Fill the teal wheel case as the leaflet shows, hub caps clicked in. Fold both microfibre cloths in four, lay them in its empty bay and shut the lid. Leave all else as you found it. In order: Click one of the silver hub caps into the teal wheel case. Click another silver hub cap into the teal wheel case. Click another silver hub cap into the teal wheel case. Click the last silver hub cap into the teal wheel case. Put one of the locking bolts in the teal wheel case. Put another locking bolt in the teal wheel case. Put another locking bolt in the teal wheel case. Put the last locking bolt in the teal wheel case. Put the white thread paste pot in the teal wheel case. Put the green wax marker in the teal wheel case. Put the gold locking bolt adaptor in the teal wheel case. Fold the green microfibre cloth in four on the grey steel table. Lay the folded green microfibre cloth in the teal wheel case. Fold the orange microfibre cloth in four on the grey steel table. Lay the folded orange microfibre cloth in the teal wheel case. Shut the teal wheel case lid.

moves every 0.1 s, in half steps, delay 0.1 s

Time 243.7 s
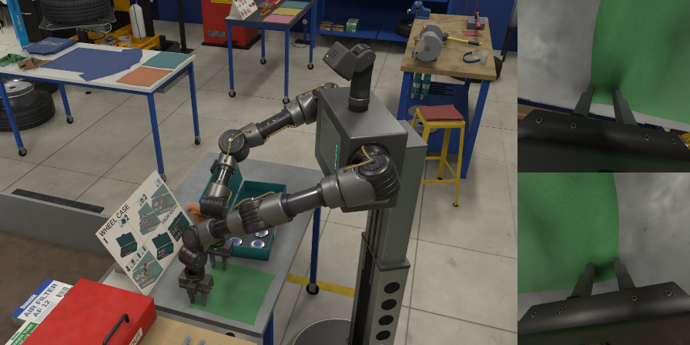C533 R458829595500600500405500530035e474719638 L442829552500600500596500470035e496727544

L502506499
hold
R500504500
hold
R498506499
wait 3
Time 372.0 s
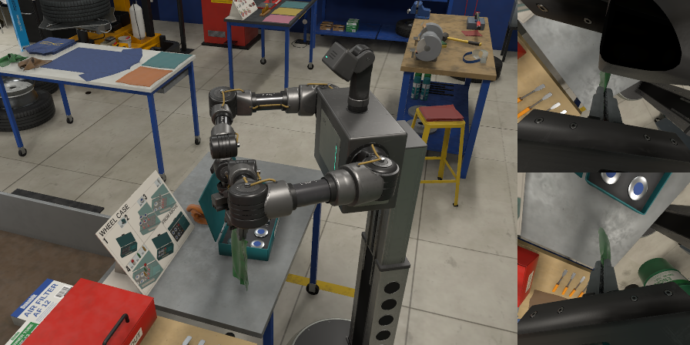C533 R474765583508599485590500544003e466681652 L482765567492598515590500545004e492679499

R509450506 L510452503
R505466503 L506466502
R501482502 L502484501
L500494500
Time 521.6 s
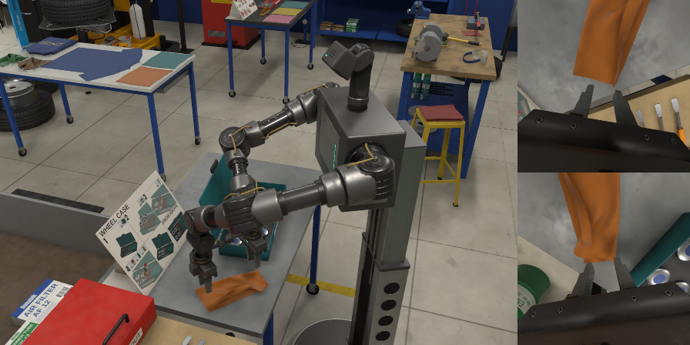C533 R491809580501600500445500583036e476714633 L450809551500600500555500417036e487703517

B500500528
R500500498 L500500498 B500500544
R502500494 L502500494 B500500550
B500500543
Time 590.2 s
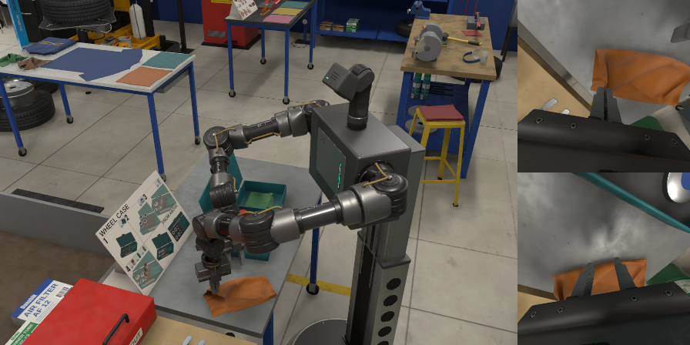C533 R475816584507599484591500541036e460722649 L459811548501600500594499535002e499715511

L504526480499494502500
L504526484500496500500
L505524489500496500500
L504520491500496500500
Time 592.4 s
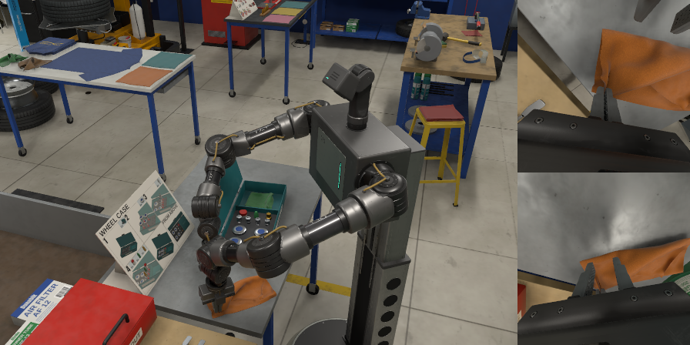C533 R457817567507598484593499536033e463722633 L460825539495599511593500538002e504724499

R470508463e517502449 L502508501506502502500
R473508467 L502506501506502502500
R478506475 L502506501504502502500
R486504481 L502504501504502502500
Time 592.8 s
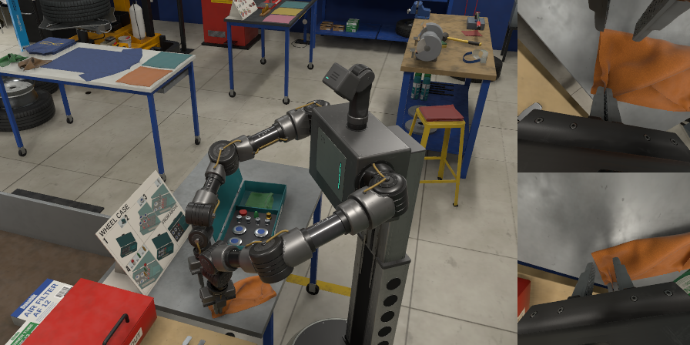C533 R451819560507598484593499536033e466722623 L461826539494599515593500537002e506726496

R493502491
hold
hold
R499510502 L500500500498500499500
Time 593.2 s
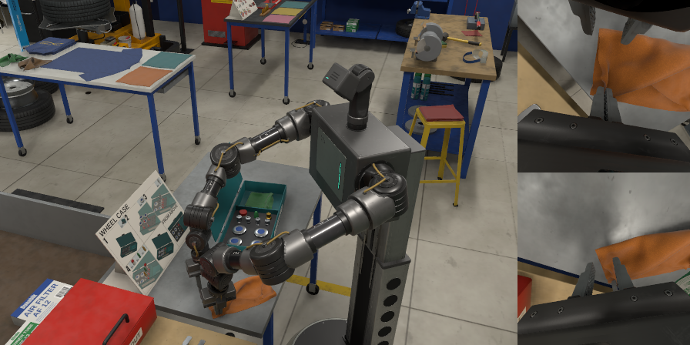C533 R450819558507598484593500536033e468723619 L461827539493598517593500536002e507726495

R498520499
R499524497
R497522497499500502500
R498524499 L500502500
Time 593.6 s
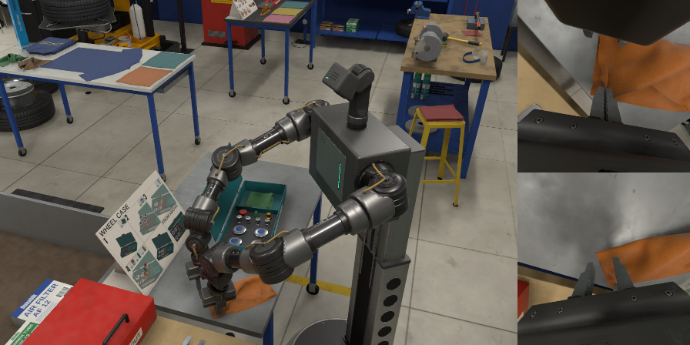C533 R449823558506598484593500536033e469725618 L461827539494599516593500536002e506726496

R500524500 L500502500
R500514500
hold
R500500500
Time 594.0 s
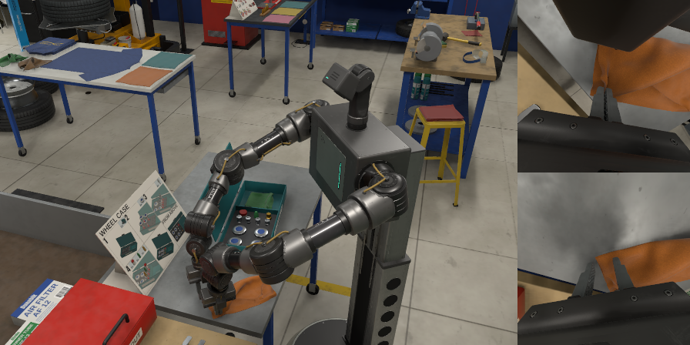C533 R449827558506598484593500536033e471728616 L461827539494599516593500536002e506727496

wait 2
R500502500 L500500500
R500504500 L500504500
R500506500 L500506500
R500506500 L500508500
R500508500 L500506500
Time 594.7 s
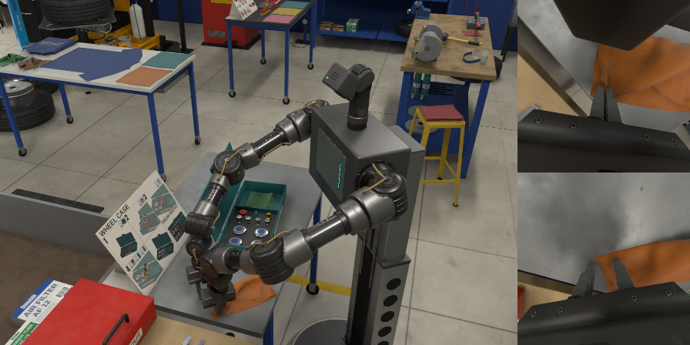C533 R449828558506598484593500536033e471729616 L461828539494599516593500536002e507727496

R500508500 L502508501
R500500500 L500500500
R500500500
hold
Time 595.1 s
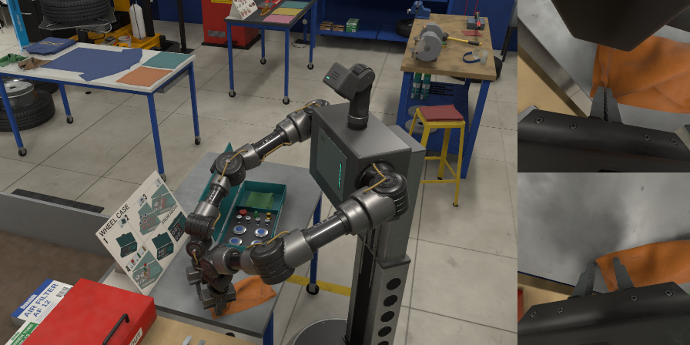C533 R449828558506598484593500536033e472729615 L461828539494599516593500536002e507728496

hold
hold
hold
hold
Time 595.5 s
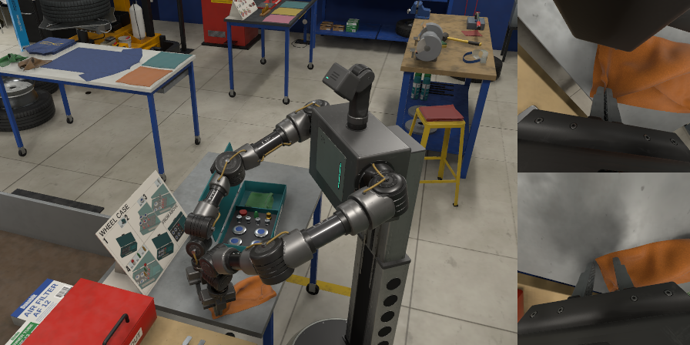C533 R449828558506598484593500536033e472729615 L461828539494599516593500536002e507727496

L502502501
L501502503
R500502500
L500504500500500500506
L498504499
L496502498500500500512
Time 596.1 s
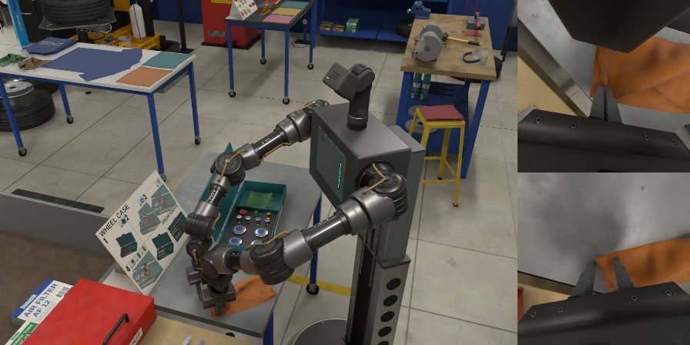C533 R449828558506598484593500536033e472729615 L461828539494599516593500536002e507728496

L494502498
R500504500 L493502497500500500507
L491502496
R500502500 L491502496500500500506
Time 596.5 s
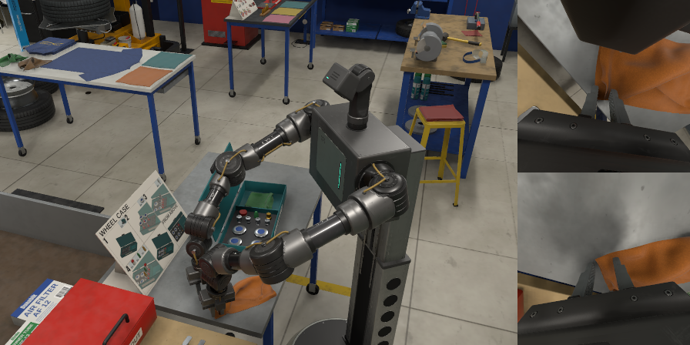C533 R449828558506598484593500536033e472729615 L460828539494599516593500536022e506728497

L491502496
L493504497
L494504498
hold
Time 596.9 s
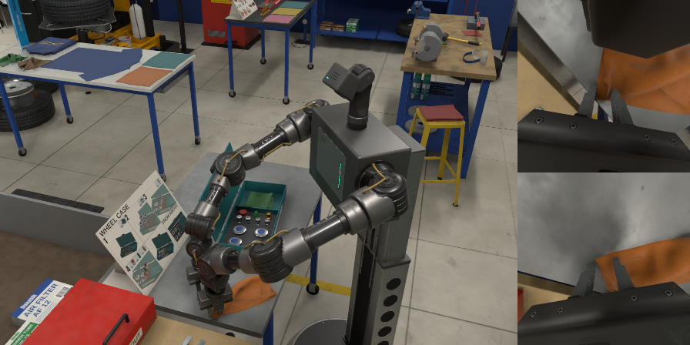C533 R449828558506598484593500536033e472729615 L458828539494599516593500536028e506728498

L498502499
hold
L498502499500500500500
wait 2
L500504500
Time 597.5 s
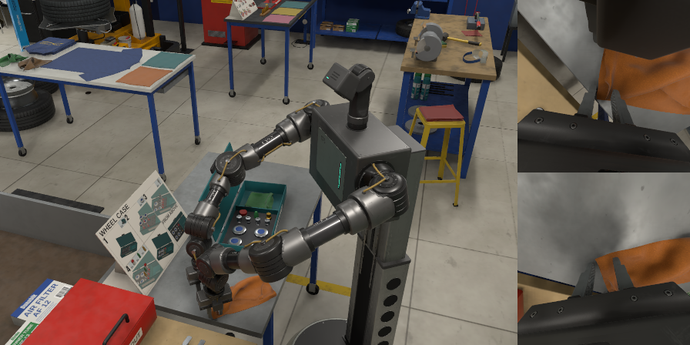C533 R449828558506598484593500536033e472729615 L458828539494599516593500536028e506728499

R500504500
L500506500
R500506500
R502506501500500500495 L500506500500500500497
hold
R504506502500500500492 L502506501500500500493
L504506502
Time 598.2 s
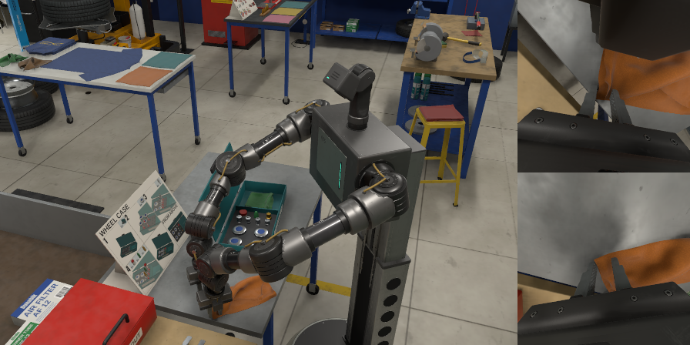C533 R450828558506598484593500536024e472729615 L458828539494599516593500536021e506728499

R504506502500500500496 L504508502500500500497
L504508502
R504506502500500500496 L504508502500500500497
R504506502 L504506502
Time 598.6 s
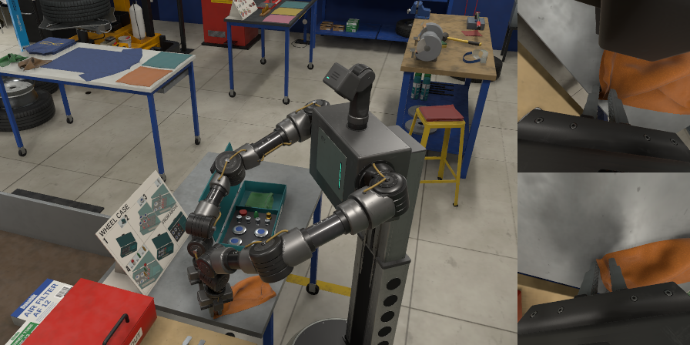C533 R450828558506598484593500536016e471729616 L459829539494599516593500536015e506728498

R504508502500500500496 L504508500500500500496
R504506502 L504508502
R504506502500500500497 L504508502500500500497
R506506502 L506508500
